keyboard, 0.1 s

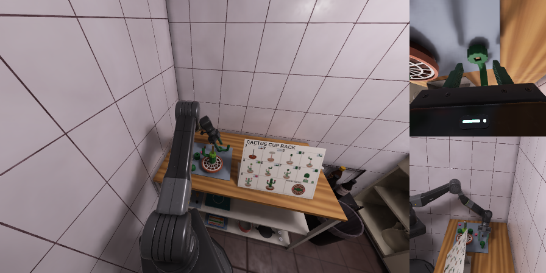R 114 728 744, 49 85 -20, 38 0 93, 60. Camera 1542, 0 65 76, 100 0 0

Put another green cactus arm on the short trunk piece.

> f6
